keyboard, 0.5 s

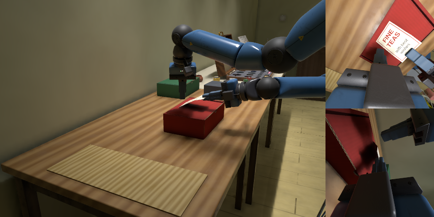R 164 273 966, -85 25 47, -22 -97 12, 0. L 70 262 957, 2 98 21, 100 0 -6, 0. Base. Camera 396, -1 31 95, 100 2 0

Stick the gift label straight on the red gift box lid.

R> d7 f26 s3 x1 L> d19 f30 w42
